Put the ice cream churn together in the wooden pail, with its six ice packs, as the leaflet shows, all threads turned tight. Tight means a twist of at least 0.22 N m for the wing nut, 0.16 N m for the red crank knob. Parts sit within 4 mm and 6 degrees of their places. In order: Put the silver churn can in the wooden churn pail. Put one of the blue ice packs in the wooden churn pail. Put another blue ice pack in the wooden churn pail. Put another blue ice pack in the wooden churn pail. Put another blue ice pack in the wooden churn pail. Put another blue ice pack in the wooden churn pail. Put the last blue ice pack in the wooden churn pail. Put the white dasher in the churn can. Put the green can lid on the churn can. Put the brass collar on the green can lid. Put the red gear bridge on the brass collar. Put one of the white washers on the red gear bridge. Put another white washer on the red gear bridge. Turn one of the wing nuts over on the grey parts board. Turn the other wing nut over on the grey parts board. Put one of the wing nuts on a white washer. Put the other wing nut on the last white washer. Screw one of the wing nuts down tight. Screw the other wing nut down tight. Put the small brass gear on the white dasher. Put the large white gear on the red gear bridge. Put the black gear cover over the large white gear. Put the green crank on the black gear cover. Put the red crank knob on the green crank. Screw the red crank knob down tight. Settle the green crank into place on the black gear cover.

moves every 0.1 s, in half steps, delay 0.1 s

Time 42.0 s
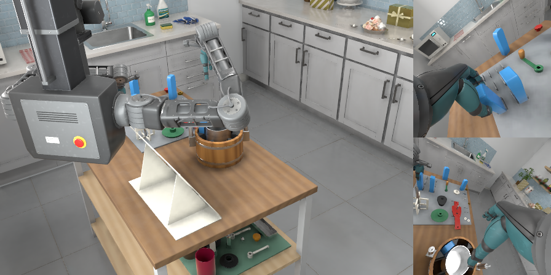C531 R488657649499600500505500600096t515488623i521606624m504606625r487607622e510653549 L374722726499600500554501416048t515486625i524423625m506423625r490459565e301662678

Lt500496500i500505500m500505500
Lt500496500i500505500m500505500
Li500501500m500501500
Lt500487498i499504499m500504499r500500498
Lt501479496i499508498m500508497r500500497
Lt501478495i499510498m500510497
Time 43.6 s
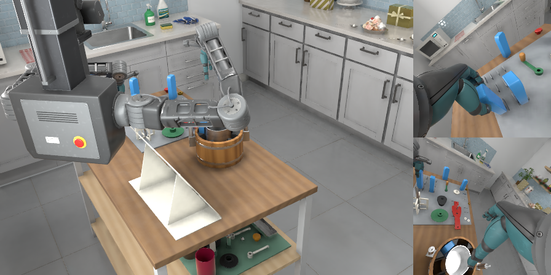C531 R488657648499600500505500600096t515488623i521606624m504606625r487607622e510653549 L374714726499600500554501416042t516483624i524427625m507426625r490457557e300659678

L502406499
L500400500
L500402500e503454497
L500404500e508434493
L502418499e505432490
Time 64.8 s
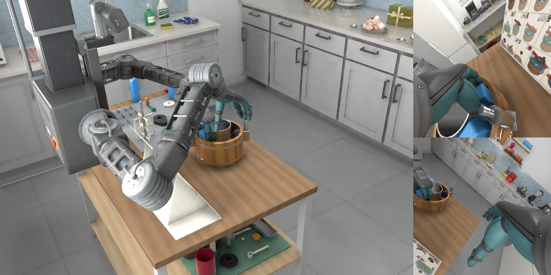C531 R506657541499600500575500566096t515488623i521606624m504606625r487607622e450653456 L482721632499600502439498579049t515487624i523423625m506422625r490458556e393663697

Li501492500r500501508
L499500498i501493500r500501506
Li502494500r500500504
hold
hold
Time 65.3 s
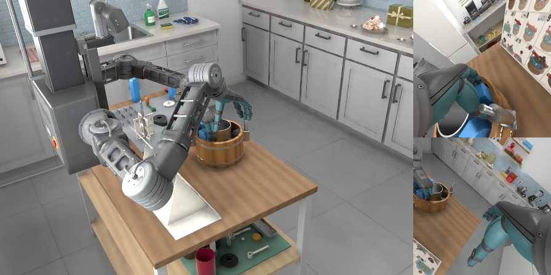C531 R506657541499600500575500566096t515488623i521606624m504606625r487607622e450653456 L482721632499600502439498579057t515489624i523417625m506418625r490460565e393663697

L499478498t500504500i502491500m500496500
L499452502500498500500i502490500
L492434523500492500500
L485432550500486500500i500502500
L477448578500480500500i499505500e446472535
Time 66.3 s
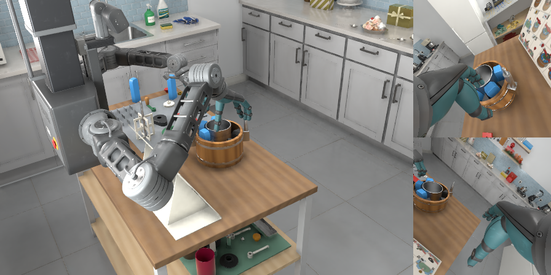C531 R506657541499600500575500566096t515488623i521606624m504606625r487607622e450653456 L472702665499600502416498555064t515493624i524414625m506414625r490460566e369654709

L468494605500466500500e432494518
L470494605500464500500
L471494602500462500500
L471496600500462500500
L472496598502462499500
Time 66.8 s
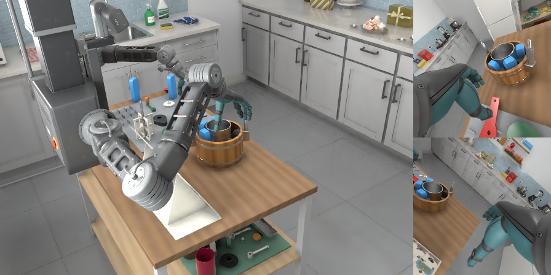C531 R506657541499600500575500566096t515488623i521606624m504606625r487607622e450653456 L464701693499600501403499523064t515493624i524414625m506414625r490460566e352654713

L474498595502462499500
L473498593500462500500e461494501
L473500593500462500500
L475498593500462500500
L472500591500462500500
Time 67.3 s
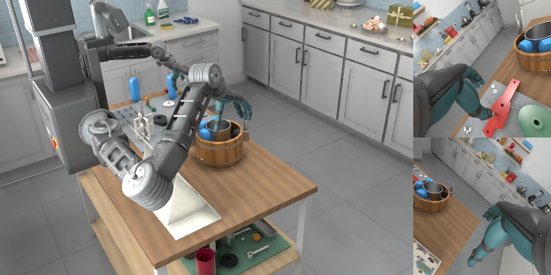C531 R506657541499600500575500566096t515488623i521606624m504606625r487607622e450653456 L456701719499600500401499487064t515493624i524414625m506414625r490460566e342653713

L473502593502462499500
L472504596502462501500
L472502598501462502500e491494498
L471502602500462500500
L470504605502464499500
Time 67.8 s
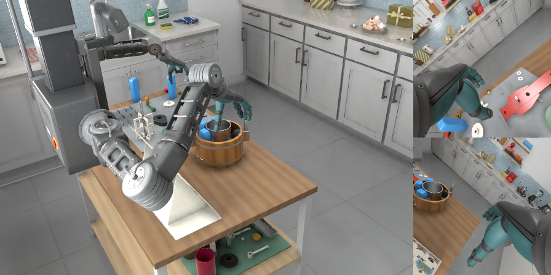C531 R506657541499600500575500566096t515488623i521606624m504606625r487607622e450653456 L448701746499600500412499452064t515493624i524414625m506414625r490460566e339653713

L470506605502464499500
L470506605500466500500
L471508606502468499500
L471512606502468499500e527498500
L470514605502470499500e535496500
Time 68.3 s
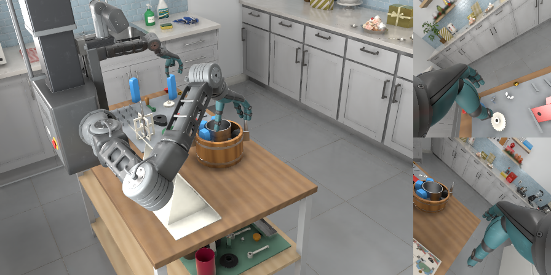C531 R506657541499600500575500566096t515488623i521606624m504606625r487607622e450653456 L439703775499600500432499427064t515493624i524414625m506414625r490460566e343654713

L472518604502472499500
L472524596502474499500
L482530568502482499500
L492534538502490499500
L498524513
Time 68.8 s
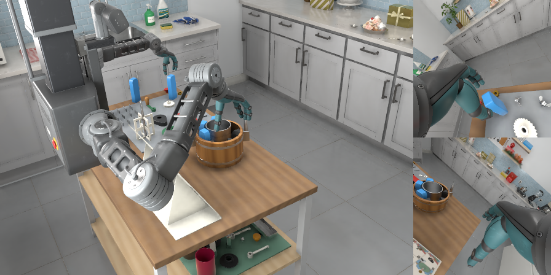C531 R506657541499600500575500566096t515488623i521606624m504606625r487607622e450654456 L433710796500600500448500415064t515493624i524414625m506414625r490460566e355657713

L499508502500498500500
hold
hold
L502516499
L500532500502502501500
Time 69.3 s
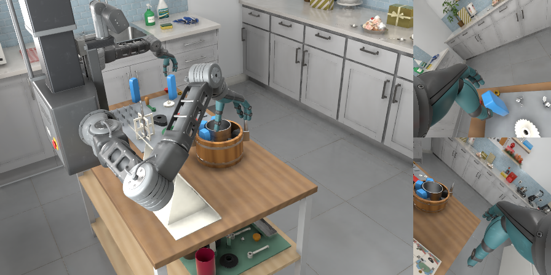C531 R506657541499600500575500566096t515488623i521606624m504606625r487607622e450654456 L433712796500600500448500414064t515493624i524414625m506414625r490460566e355658713

L500540500
L500540500500500500500
L500532500
L500522500
L500512500
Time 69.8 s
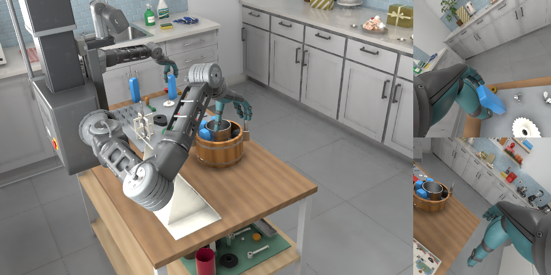C531 R506657541499600500575500566096t515488623i521606624m504606625r487607622e450654456 L433722796499600500448500415064t515493624i524414625m506414625r490460566e356662712

hold
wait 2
Lt500494500i500505500m500505500
hold
Li500505500m500505500
Lt500495500i500505500m500505500
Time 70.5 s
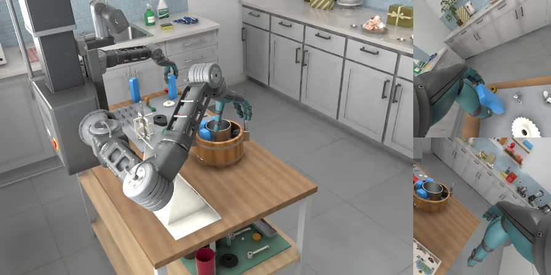C531 R506657541499600500575500566096t515488623i521606624m504606625r487607622e450654456 L433722796499600501448500415055t515488624i524418625m506418625r490460566e356662712

Lt500496500i500505500m500505500
Lt500496500i500505500m500505500
Lt500496500i500505500m500505500
Lt500496500i500505500m500505500
Lt500499500i500501500m500501500
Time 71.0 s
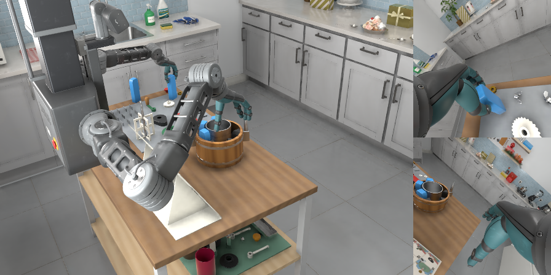C531 R506657541499600500575500566096t515488623i521606624m504606625r487607622e450654456 L433722797499600501448500415044t515484624i524425625m506425625r490460566e356662712

Lt501491499i500503500m500503499r500500499
Lt501482497i499506499m500506498r500500497
Lt502478495i499510498m500510497
Lt501480496r500500497
Lt502479496i499513498m500512497r500500497
hold
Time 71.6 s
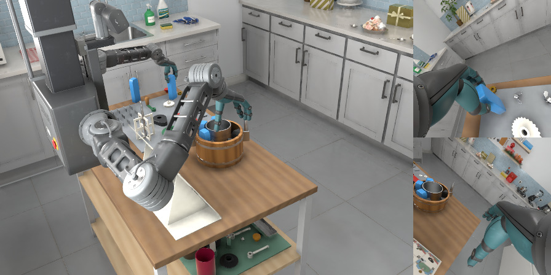C531 R506657541499600500575500566096t515488623i521606624m504606625r487607622e450654456 L433722796499600501448500415042t515482624i524425625m506425625r490460562e356662712

Li499512498r500500497
Lr500499497
L501488498500502500500
L503468495500504500500
L513450480500510500500t501478495r500499498e482474501
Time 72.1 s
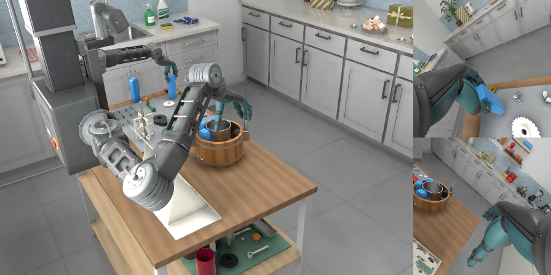C531 R506657540499600500575501566096t515488623i521606624m504606625r487607622e450654456 L433719796499600500447500415042t515482624i524426626m507426625r490459558e355661713

L527440450500520500500
L539442428500526500500
L546452416500528500500
L549456411500530500500
L549462411498530501500e494482500
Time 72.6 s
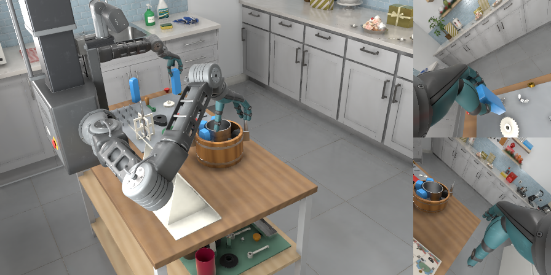C531 R506657541499600500575500566096t515488623i521606624m504606625r487607622e450653456 L444705777499600501428501430042t515482624i524426626m507425625r490458556e348655713

L549466411498532501500
L550470408498536501500
L548472409498536501500
L548474413500536500500
L548474415500538500500
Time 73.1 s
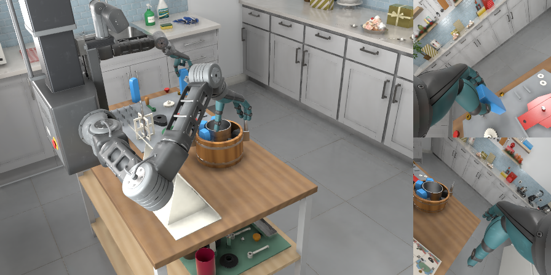C531 R506657541499600500575501566096t515488623i521606624m504606625r487607622e450653456 L457697752499600501410500457042t515482624i524426626m507425625r490458556e350653713

L546478416498538501500e529490498
L545478418498536501500e528488496
L544480421500536500500e530494495
L542480423500538500500t503478495m499511497r500499500e534500494
L542480423498538501500e541494492
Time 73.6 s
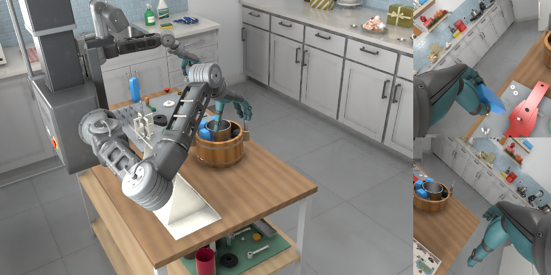C531 R506657541499600500575501566096t515488623i521606624m504606625r487607622e450653456 L470692730499600502400499491042t515482624i524426626m507425625r490458556e358651712

L542482423498536501500
L544482421500536500500
L544482421500538500500
L545482418498538501500
L546482416498536501500e560496478
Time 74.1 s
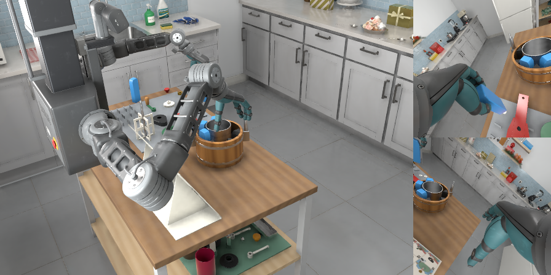C531 R506657541499600500575501566096t515488623i521606624m504606625r487607622e450653456 L481688710499600501403499523042t516482624i524426626m506426625r490457556e368651710

L548482413500536500500e563492473
L549482411500536500500e568492468
L550484408500536500500e570494461
L552484408500534500500e572494454
L552484408500532500500t501478495e576494447
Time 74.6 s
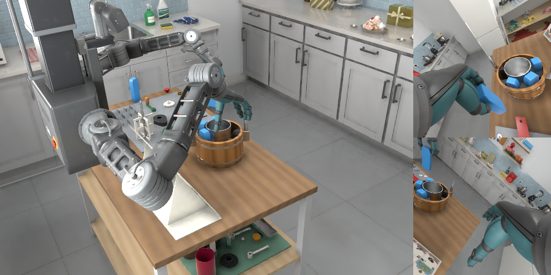C531 R506657541499600500575501566096t515488623i521606624m504606625r487607622e450653456 L496683683499600502418498558042t516482624i524426626m506426625r490457556e390649699

L552484406500530500500e570492440
L552488406500530500500e572494431
L549490411500526500500e569494428
L545492418500524500500e561492424
L534504438500518500500
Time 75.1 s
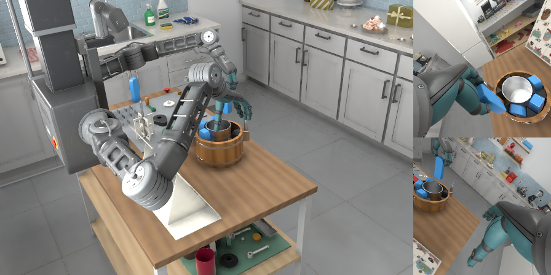C531 R506657541499600500575500566096t515488623i521606624m504606625r487607622e450653456 L509680659499600502436498577042t515482624i524426626m506426625r490457556e410647680

L522514460499510498500
L510516483500504500500
L503506495500502500500
hold
L501498502
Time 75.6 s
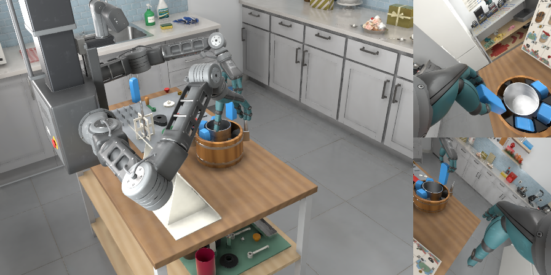C531 R506657541499600500575500566096t515488623i521606624m504606625r487607622e450653456 L512682653499600501441498581042t515482624i524426626m506426625r490457556e413648674

hold
L500504500t500478495
L500512500
L500522500501502498500
L500532500
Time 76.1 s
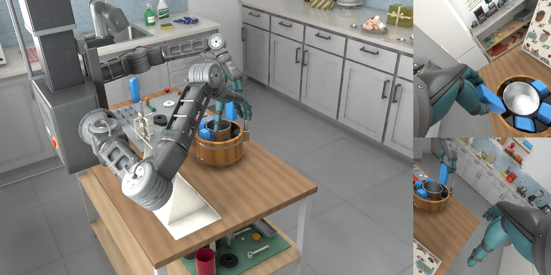C531 R506657541499600500575500566096t515488623i521606624m504606625r487607622e450653456 L512685653500600502441498581042t514482624i524426626m506425625r490457556e413650675

L501548502500500500500
L499562502
L500570500
L500574500e496528507
L500574500
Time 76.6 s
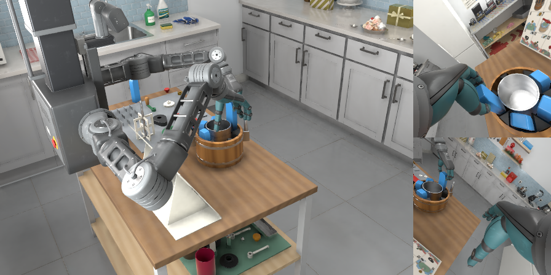C531 R506657540499600500575501566096t515488623i521606624m504606625r487607622e450653456 L512703653500600502441498581042t514482624i524426626m506425625r490457556e412658677

L501572502
L500566500
L499554498
L500538500
L500528500
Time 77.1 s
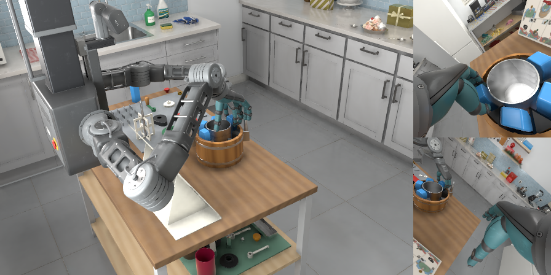C531 R506657541499600500575501566096t515488623i521606624m504606625r487607622e451654456 L512719654500600502441498581042t514482624i524426626m506425625r490457556e412666677

L502516499
L502506499
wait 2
L500504500t501489498i499505499m500505499
Lt500499500i500499500m500500501
Lt500502500i500498500m500498500
Lt500503500i500496500m500495500
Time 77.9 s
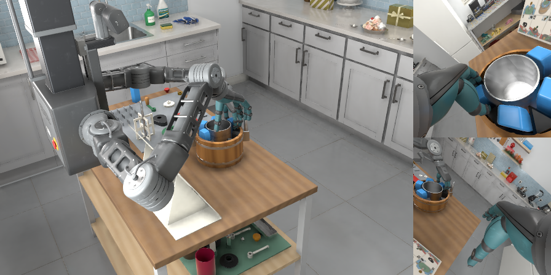C531 R506657541499600500575500566096t515488623i521606624m504606625r487607622e450654456 L512721653500600502441499581044t514485624i524425625m507426625r490457556e412668677

Lt500506500i500492500m500491500r500501502
Lt501505500m500490500r500501505
Lt501503500m499490500r500501505
Lt501500500m499491501r500501506
Li500498500m499491501r500501505
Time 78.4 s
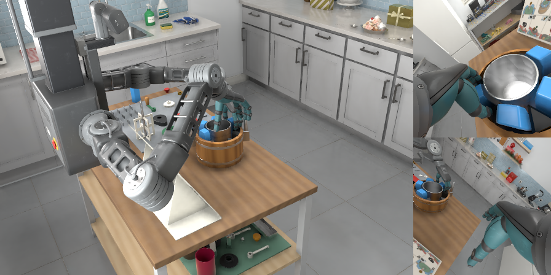C531 R505657541499600500575500566096t515488623i521606624m504606625r487607622e450654456 L512721654500600502442498581055t515490624i523418625m507420624r490458562e412668677

Lr500501504
Lm498491501
Lm498491501
Lm498490502
L504492499
L502478501i501499500
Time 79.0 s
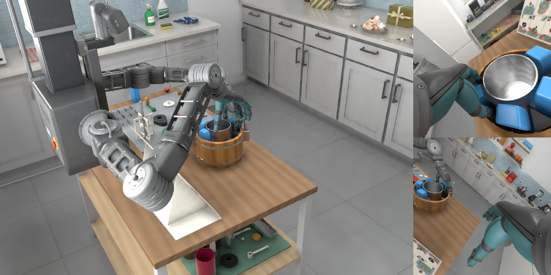C531 R505657541499600500575501566096t515488623i521606624m504606625r487607622e451654456 L511721654500600502442498581057t515489624i523417625m507418625r490459566e412668677

L504456501i500501500m498491501
L502432501m498495500
L500420500m501504499e499454504
L499420502m501508499
L500432500
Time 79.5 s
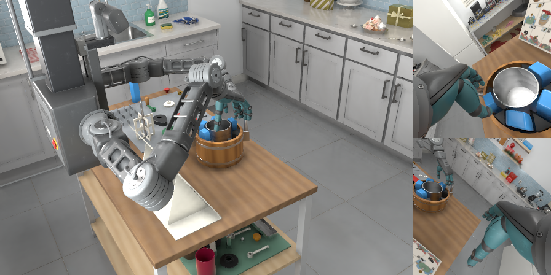C531 R506657541499600500575500566096t515488623i521606624m504606625r487607622e450653456 L512703654500600502441498581058t515489624i524418625m506414626r490459566e412658678

L500452500m501504500
L500470500
hold
hold
hold
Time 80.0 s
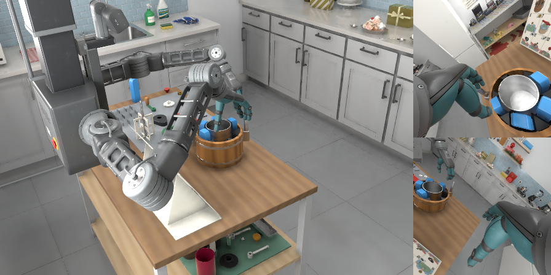C531 R506657541499600500575500566096t515488623i521606624m504606625r487607622e450653456 L512696654500600502441498581057t515489624i524418625m507417625r490459566e412655677

B500502501
B500510504
B500520509
B501531514
B501541518
B501549521
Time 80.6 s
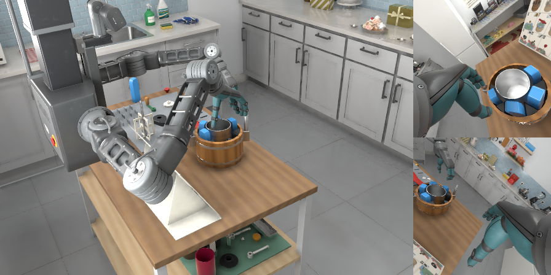C531 R502657554499600500573500569096t515488623i521606624m504606625r487607622e448653470 L504696667500600502439498579057t515489624i524418625m507417625r490459566e401655690

B503556524
B505561526
B506564528
B507566528
B508566528
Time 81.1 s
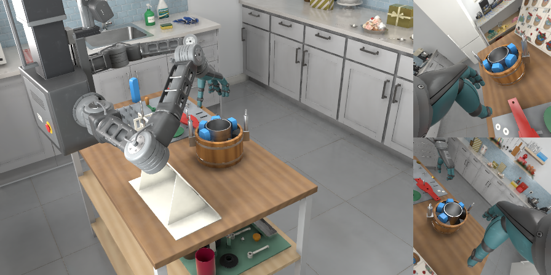C531 R487657595499600500566501575096t515488623i521606624m504606625r487607622e442653508 L479696708500600502431498573057t515489624i524418625m507417625r490459566e373655722

B509564528
B510559527
B511554524
B511547521
B509540518
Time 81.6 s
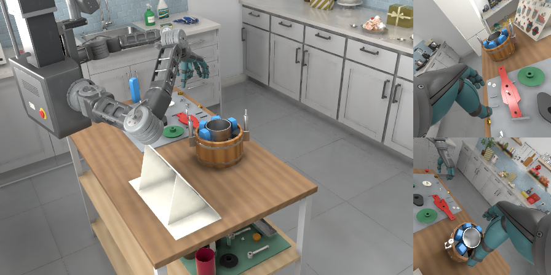C531 R471657638499600500558501582096t515488623i521606624m504606625r487607622e436653546 L451696750499600502424498565057t515489624i524418625m507418625r490459566e346655752

B507531514
B506520509
B503510504
hold
hold
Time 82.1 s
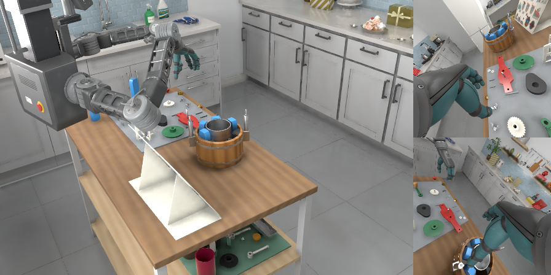C531 R464657655499600500555500584096t515488623i521606624m504606625r487607622e433653558 L440696765499600502422498562056t515489624i524418625m507418625r490459566e338655761

hold
hold
hold
hold
hold
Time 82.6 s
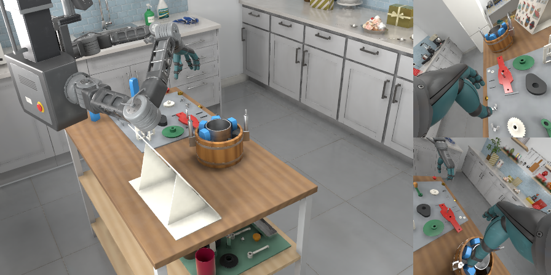C531 R464657654499600500555500584096t515488623i521606624m504606625r487607622e433653557 L440696765499600502422498563056t515489624i524418625m507418625r490459566e338655761

L498500499t500501500i500499500m500499500
L478498496500506500500t500504500i500496500m500496500
L454494493500512500500
L428492488500518500500
L406492484500526500500t500501500
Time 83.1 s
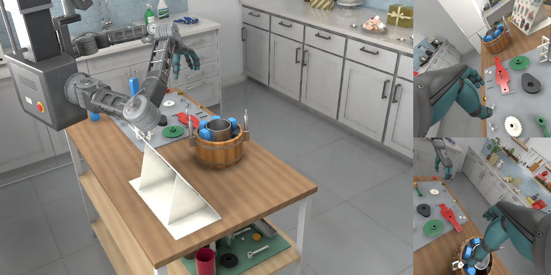C531 R464657654499600500555500584096t515488623i521606624m504606625r487607622e433653558 L434695763500600502426498567063t515492624i524414625m507414625r490459566e329656768

L395492483499532502500e417506543
L395494483499534502500e421504538
L397494482498536501500e425506530
L399496482498536501500e432508524
L403498482499538502500e440508517
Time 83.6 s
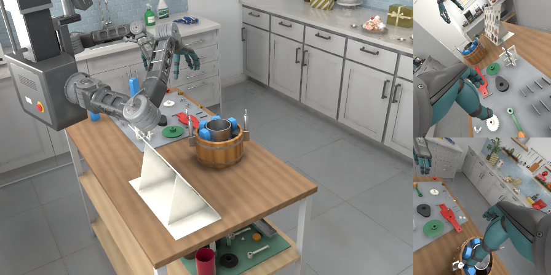C531 R464657654499600500555500584096t515488623i521606624m504606625r487607622e433653558 L406693759501600502450498586064t515493624i524414625m507414625r490459566e307658778

L408500485499538502500e448506513
L413502486499538502500
L413502486499538502500
L412504484499538502500
L413506486499538502500
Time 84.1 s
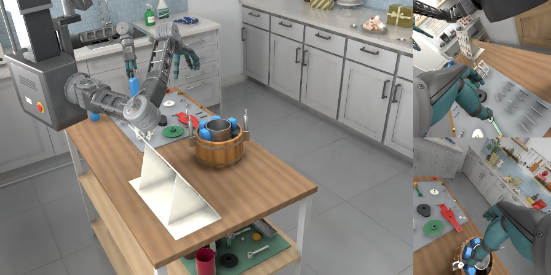C531 R464657654499600500555500584096t515488623i521606624m504606625r487607622e433654558 L381694754500600502482498598064t515493624i524414625m507414625r490459566e292661781

L413508486499538502500e447500503
L410510485498538501500
L406514484498538501500
L401518483499536502500
L399524484499536502500
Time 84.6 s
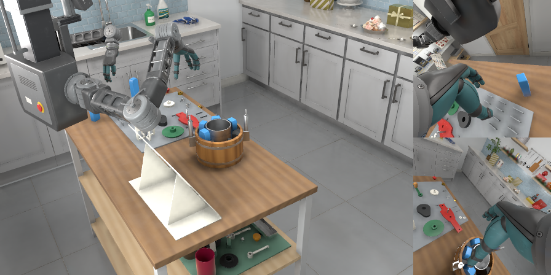C531 R464657654499600500555500584096t515488623i521606624m504606625r487607622e433654558 L356697750501600502518498598064t515493624i524414625m507414625r490459566e275662780

L401534483499534502500
L410548485499532502500
L425558486499528502500e448506486
L454556493499520502500
L480546497500512500500
